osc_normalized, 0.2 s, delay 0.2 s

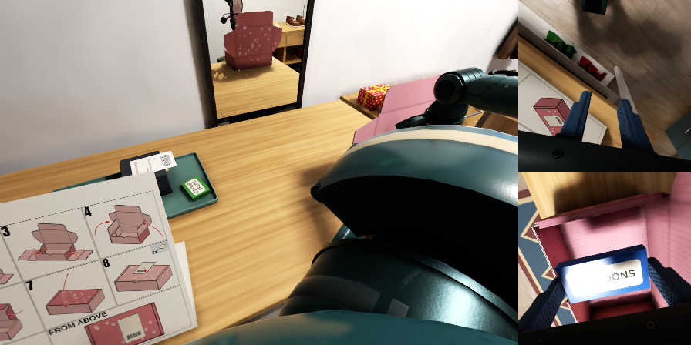R 78 -660 924, -2 -6 -100, 90 -43 1, 98. L 335 228 941, 1 -1 -100, 0 100 -1, 33. Base. Head -50 42. Camera 83 -64 1316, 48 -57 -67, -77 -64 0

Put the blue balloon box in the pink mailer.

[-0.007, -0.080, -0.226, 0.020, -0.001, -0.014, -0.63, 0.000, 0.000, 0.000, 0.000, 0.000, 0.000, 0.39, 0.000, 0.000, 0.000, 0.000, 0.000]
